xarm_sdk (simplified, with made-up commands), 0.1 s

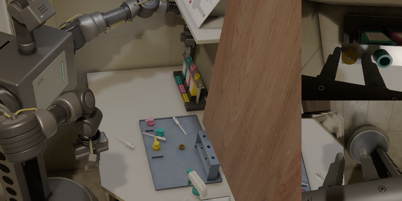R 400 -204 275, 0 0 -100, -68 -73 0, 28. L 469 729 163, 0 0 -100, 37 -93 0, 38. Base. Camera 828 -927 1327, -23 71 -67, 93 36 6
right.set_servo_cartesian([400.1, -203.8, 275.5, 179.9, 0.0, -42.9])
right.set_gripper_position(213)
left.set_servo_cartesian([469.0, 728.8, 163.4, 179.9, -0.1, 21.5])
left.set_gripper_position(291)
base.move(0.0, 0.0, 0.0)

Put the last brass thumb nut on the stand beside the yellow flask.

right.set_servo_cartesian([400.0, -203.6, 275.5, 179.9, -0.1, -42.9])
left.set_servo_cartesian([468.4, 729.6, 165.1, 179.9, 0.0, 21.6])
